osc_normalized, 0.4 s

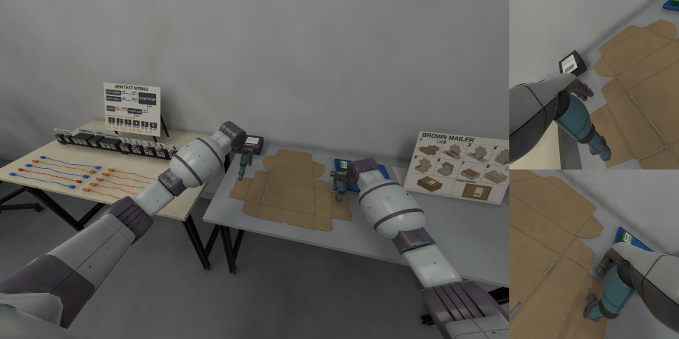R 856 -233 14, -16 0 -99, 99 0 -16, 32, tips 24 22 137, 24 94 138, 8 54 93. L 826 230 110, -17 1 -98, -98 0 17, 119, tips 21 14 152, 30 -130 154, 6 -130 154. Base. Camera 170 19 718, 73 18 -66, 24 -97 0

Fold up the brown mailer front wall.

[0.001, 0.004, -0.042, 0.000, 0.000, 0.000, 0.47, 0.000, 0.000, 0.000, 0.000, 0.000, 0.000, 0.000, 0.000, 0.000, 0.025, -0.041, -0.345, 0.000, 0.000, 0.000, -1.00, 0.000, 0.000, 0.000, 0.000, 0.000, 0.000, 0.000, 0.000, 0.000, 0.000, 0.000, 0.000]
